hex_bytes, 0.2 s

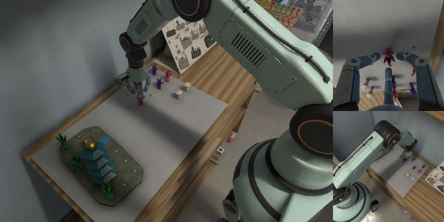R -117 677 701, 0 100 0, -24 0 97, 42, tips 0 -29 146, 25 15 146, -25 15 147. Base. Camera 1516, 0 75 66, 100 0 0

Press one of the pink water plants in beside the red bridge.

7FD803926800800800B3D800800800800800800800800800800800800
